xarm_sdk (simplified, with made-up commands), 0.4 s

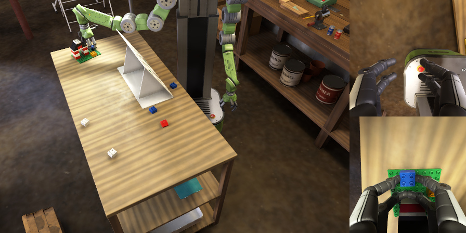R -17 -740 830, 0 -1 -100, 77 64 -1, 25, tips 19 -20 146, 18 21 146, -18 4 140, -18 -6 141. L 249 206 442, 0 0 -100, 0 -100 0, 49, tips 18 33 146, 18 -33 146, -18 -33 146, -18 33 146. Base. Camera 1634 -222 1865, -68 2 -73, 5 100 -2
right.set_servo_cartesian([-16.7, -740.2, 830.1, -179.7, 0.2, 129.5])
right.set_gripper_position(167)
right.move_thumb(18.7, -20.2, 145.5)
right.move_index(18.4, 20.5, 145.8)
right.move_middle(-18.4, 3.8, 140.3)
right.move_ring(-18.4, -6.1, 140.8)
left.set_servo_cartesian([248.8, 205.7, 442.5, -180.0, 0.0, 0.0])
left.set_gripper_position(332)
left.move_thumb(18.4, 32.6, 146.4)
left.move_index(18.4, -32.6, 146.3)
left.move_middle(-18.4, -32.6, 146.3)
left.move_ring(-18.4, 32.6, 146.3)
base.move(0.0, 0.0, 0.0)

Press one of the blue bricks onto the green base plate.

right.set_servo_cartesian([-16.3, -739.8, 813.3, -179.7, 0.2, 129.5])
right.set_gripper_position(64)
right.move_thumb(18.6, 8.8, 131.8)
right.move_index(18.4, -20.0, 123.7)
right.move_middle(-18.4, -17.3, 127.6)
right.move_ring(-18.4, 16.3, 127.3)
left.set_servo_cartesian([248.7, 205.9, 442.5, -180.0, 0.1, 0.0])
left.set_gripper_position(335)
left.move_thumb(18.4, 32.9, 146.5)
left.move_index(18.4, -33.3, 146.1)
left.move_middle(-18.4, -33.3, 146.1)
left.move_ring(-18.4, 33.3, 146.1)
